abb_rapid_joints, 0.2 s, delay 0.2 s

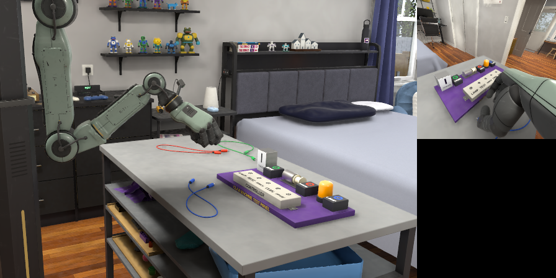R joints 34 -6 135 -13 -87 54, 449 -269 151, 45 5 -89, 11 -99 0, 12, tips 22 35 128, 23 78 131, 8 53 89, -13 48 79. Torso joints 654. Base. Camera -614 -1278 536, 70 67 -24, 69 -72 2
MoveAbsJ [34.5,-5.7,135.3,-12.6,-86.7,54.2], vmax, fine, tool0;
g_MoveTo 11.6;
Set_thumb [22.2,34.6,128.4];
Set_index [23.2,78.0,130.6];
Set_middle [7.5,52.6,89.5];
Set_ring [-13.4,48.1,79.4];
Set_torso [653.5];
Set_base [0.0,0.0,0.0];

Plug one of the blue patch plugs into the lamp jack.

MoveAbsJ [34.5,-5.8,135.3,-12.5,-86.7,54.1], vmax, fine, tool0;
g_MoveTo 11.8;
Set_thumb [22.2,35.1,128.4];
Set_index [23.1,77.8,130.5];
Set_middle [7.5,52.9,89.7];
Set_ring [-13.8,47.7,80.1];
Set_torso [620.8];
